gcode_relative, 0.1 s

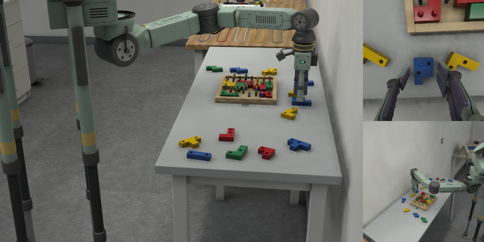R 811 -141 37, 0 0 -100, 43 90 0, 57. Base. Camera 44 -1704 662, 21 90 -39, 97 -23 -2

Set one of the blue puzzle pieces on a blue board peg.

G91 G1 X0.0 Y0.0 Z-2.1 A0.0 B0.1 C0.0 S56.8
